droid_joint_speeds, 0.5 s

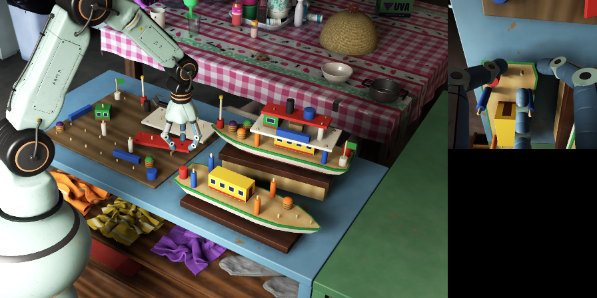R joints 20 22 113 2 41 5, 415 -156 147, 0 0 -100, 90 -44 0, 41, tips 0 -29 147, 25 14 147, -24 14 147. Torso joints 310. Base. Camera -726 -1010 1124, 70 43 -57, 54 -84 3

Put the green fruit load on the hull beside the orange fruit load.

[-0.42, 0.13, 0.21, -0.03, -0.35, 0.54, 0.71, 0.000, 0.000, 0.000, 0.000, 0.000, 0.000, 0.000, 0.000, 0.000, 0.000, 0.000, 0.000, 0.000]
